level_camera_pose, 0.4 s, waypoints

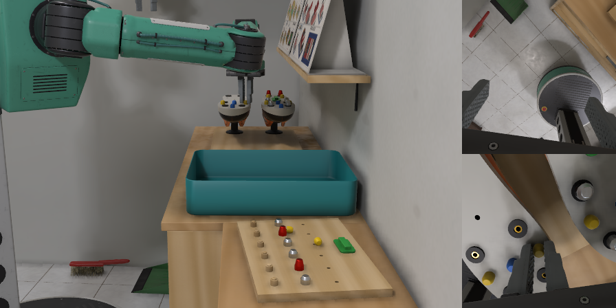R 46 270 1768, 2 100 1, 93 -1 -37, 13. L -301 -7 2097, 0 100 0, 55 0 -84, 110. Base. Camera 431, 0 24 97, 100 0 0
R511568692502600501593499463013 L425498774500600500555500416110 B500500500

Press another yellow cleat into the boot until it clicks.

R511569692500600499593499463000 L425499775500600500555500416110
